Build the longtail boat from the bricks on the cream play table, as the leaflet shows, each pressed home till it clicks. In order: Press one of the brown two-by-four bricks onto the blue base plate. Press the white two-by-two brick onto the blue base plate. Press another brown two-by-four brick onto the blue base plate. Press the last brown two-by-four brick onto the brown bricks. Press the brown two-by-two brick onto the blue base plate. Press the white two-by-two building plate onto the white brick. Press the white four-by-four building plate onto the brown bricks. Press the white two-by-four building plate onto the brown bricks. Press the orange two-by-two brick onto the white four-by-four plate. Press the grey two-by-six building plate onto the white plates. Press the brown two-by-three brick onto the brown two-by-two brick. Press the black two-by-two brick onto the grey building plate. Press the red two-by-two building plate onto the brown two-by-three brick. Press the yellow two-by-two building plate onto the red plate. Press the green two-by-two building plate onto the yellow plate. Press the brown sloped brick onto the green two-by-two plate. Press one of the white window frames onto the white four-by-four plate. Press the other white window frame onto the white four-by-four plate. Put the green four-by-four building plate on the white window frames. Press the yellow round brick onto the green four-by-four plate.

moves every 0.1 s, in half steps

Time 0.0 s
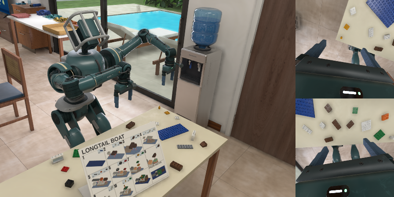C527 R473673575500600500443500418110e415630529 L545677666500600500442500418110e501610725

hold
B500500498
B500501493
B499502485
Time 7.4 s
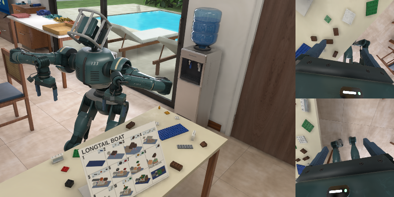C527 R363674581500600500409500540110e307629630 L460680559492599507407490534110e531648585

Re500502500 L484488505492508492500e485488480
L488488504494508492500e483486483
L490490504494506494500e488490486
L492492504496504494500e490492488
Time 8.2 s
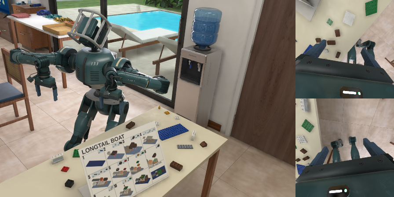C527 R363673581500600500409500540110e307629630 L457677561500600500409500541110e527644579

hold
L506494488500512500500
L513488472500524500500
L524482453500540502500
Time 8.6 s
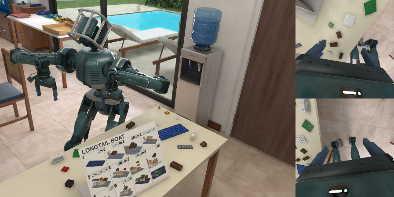C527 R363673581500600500409500540110e307629630 L459676558500600500413500549110e526644579

L532476441500554502500
L536474435500560500500
L536472431498562498500
L536472429498564500500
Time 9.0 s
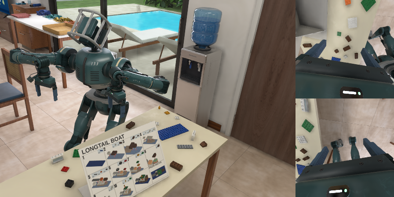C527 R363673581500600500409500540110e307629630 L467669542500600500445500584110e526644579

L538472429500564500500e488488488
L538472429500564500500
L536472429498564500500
L538474431498564500500e481480485
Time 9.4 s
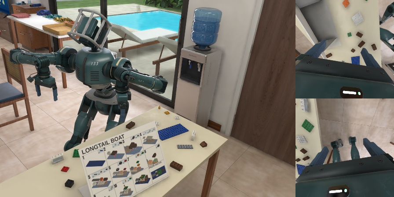C527 R363673581500600500409500540110e307629630 L475663527499600501490499600110e523642576

L540476431498564498500e479472485
L540482433498564498500e480476487
L542490431498564500500
L544496433498564500500
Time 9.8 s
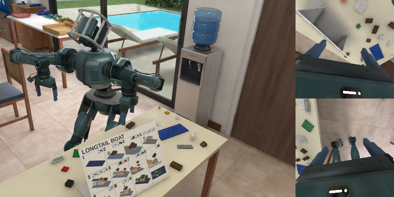C527 R363673581500600500409500540110e307629630 L484660513499600501536499593110e518637572

L546502434498564500500
L546504436498562500500
L544504441496558498500
L534502451496548498500
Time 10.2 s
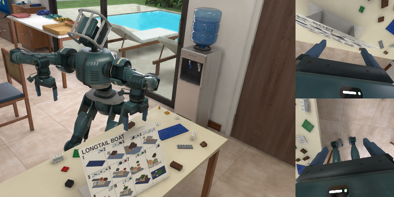C527 R363673581500600500409500540110e307629630 L493661500499600500573500569110e511635568

L523500465498534498500
L511500482498518498500
hold
L500500498500500500500
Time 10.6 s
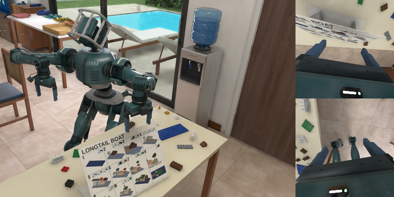C527 R363673581500600500409500540110e307629630 L495661497500600500580500560110e507634566

L500500500
hold
hold
hold
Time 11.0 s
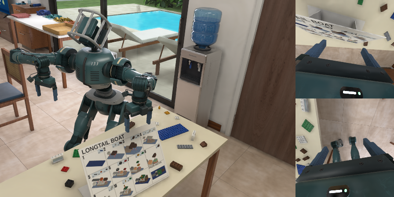C527 R363673581500600500409500540110e307629630 L495661497500600500580500560110e507634565

L522500507500496500460
L549498518500492500460
L577498530500488500460
L595502537500486500460
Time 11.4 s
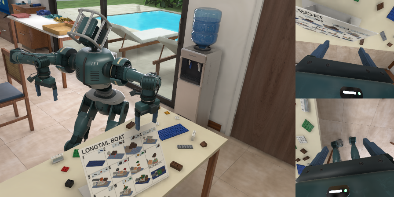C527 R363673581500600500409500540110e307629630 L507661501500600500576500565088e513635569

L601518539500486500462
L595538537500486500500
L579566531500488500500
L565588526500490500500
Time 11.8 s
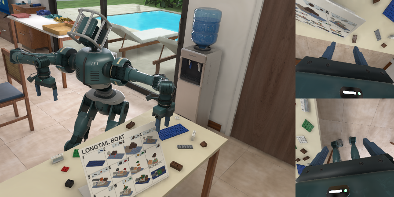C527 R363673581500600500409500540110e307629630 L526671508500600500569501572054e525640578

L553598520500492500500
L547600518500494500500
L543602517500494500500
L543604519500494500500
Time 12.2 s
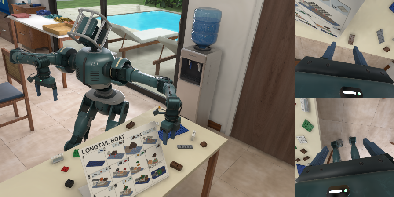C527 R363673581500600500409500540110e307629630 L536693512500600500566500575054e532647586

L545602517500494500500
L545602517500494500500
L543602517500494500500
L541598517498492500500
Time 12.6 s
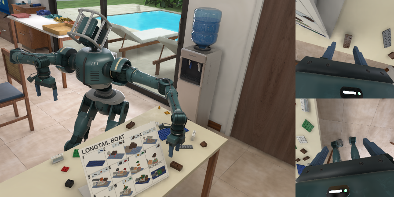C527 R363673581500600500409500540110e307629630 L545715516500600500562500578054e534650589

L532582513e500508496
L520562507e496504494
L508534502
hold
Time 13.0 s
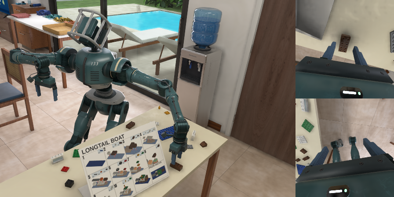C527 R363674581500600500409500540110e307629630 L549726517499600500561501579054e533652588

hold
hold
hold
L502516494
L504534492
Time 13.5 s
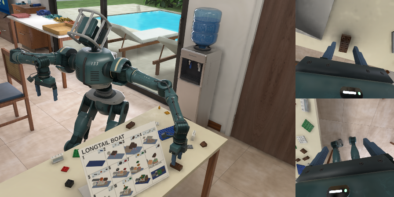C527 R363673582500600500409500540110e307629630 L549729516499600499561501579054e533652587

L504544494
L502540496
L500524498
L500510500
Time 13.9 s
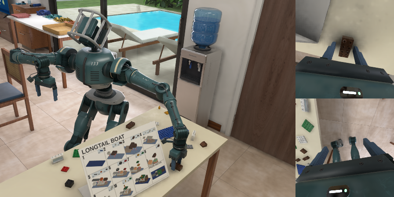C527 R363673581500600500409500540110e307629630 L550735516499600500561501579054e530655584

hold
L500500500500500500460
L500500500500500500460
L500500500500500500461
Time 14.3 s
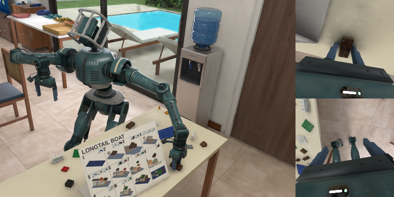C527 R363673581500600500409500540110e307629630 L550736516499600500561501579037e530655584

hold
hold
hold
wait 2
L500482500
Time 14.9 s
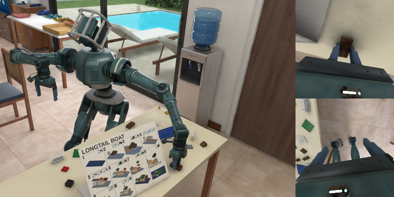C527 R363673581500600500409500540110e307629630 L550736516499600500561501579030e530655584

L500464500
L500442500
L498432500
L500440500
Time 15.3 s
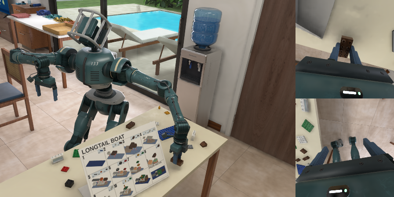C527 R363673581500600500409500540110e307629630 L550725516500600499561501579030e533652587

L500456500
L500478500
L500492500
hold
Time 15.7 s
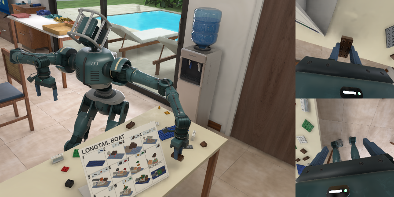C527 R363673581500600500409500540110e307629630 L550719516500600500561501579030e533651588

hold
B500500502
B500500510
B500500521
B499500532
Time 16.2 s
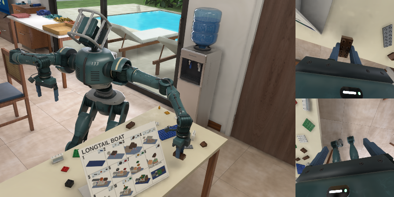C527 R365673580500600500407500538110e308629626 L554719520500600500558501581030e536651591

B499500541
B499499550
B499499558
B498499565
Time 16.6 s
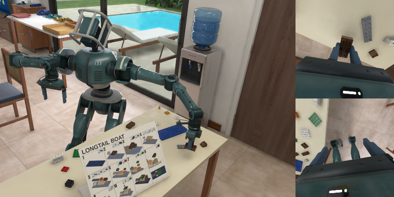C527 R378673573500600500403500524110e315629611 L574719541500600499546501589030e545651609

B498500572
B498500576
B498500579
B498499580
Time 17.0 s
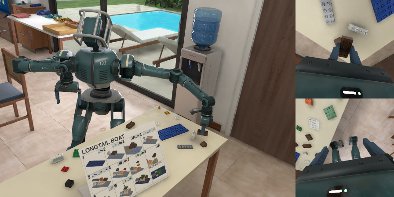C527 R401673567500600500400500502110e330629589 L598719579500600499525501597030e555651639

B498499580
B499499579
B499499575
L500500498502500500500 B498499570
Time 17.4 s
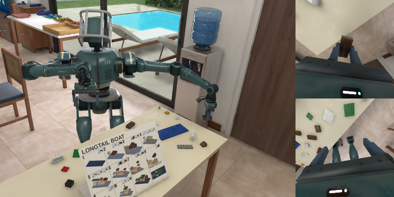C527 R425673565500600500402500478110e351629570 L614719623500600499502501600030e558651672

B498500564
B499500557
B499500549
B499500540
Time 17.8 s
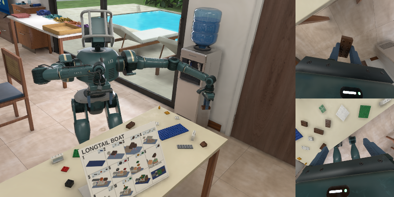C527 R443673568500600500408500461110e369629560 L619719658500600500484500599030e555651695

B499500529
B500499518
L498500500 B500499508
hold
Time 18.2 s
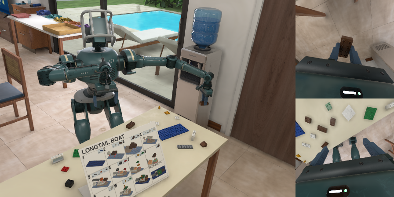C527 R448673569500600500410500456110e375629557 L619719670500600500478500598030e553651704

hold
hold
L483502485500498500500
L463504465500496500500
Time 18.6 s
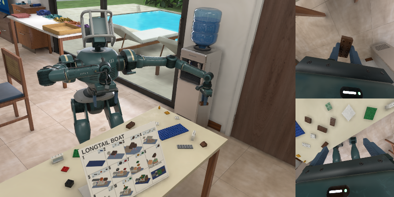C527 R448673569500600500410500456110e375629557 L618719670500600500478500598030e553650705

L444506448500492500500
L430508434500490500500
L422510429500490500500
L420510427500490502500
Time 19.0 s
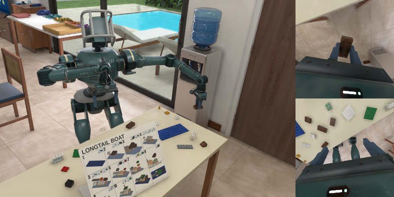C527 R448673569500600500410500456110e375629557 L603721656501600500471500596030e551650708

L422510427500490502500
L422510425498490502500
L422510427498490500500
L420510427500490500500
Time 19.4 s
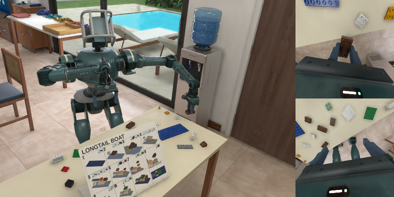C527 R448673569500600500410500456110e375629557 L586723640500600500464500593030e552651705

L422508427500490500500
L422508427500490502500e511504458
L422510427500490500500e510504450
L422510427500490500500e508508446
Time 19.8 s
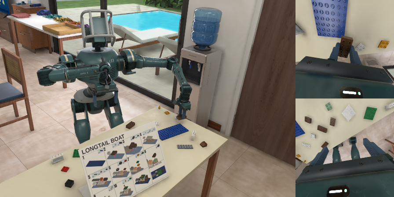C527 R448673569500600500410500456110e375629557 L569725625500600500457500590030e554652696

L420510427500490500500e506514440
L420510427500490500500e504512436
L426510430500490500500e502510432
L432510436498492502500
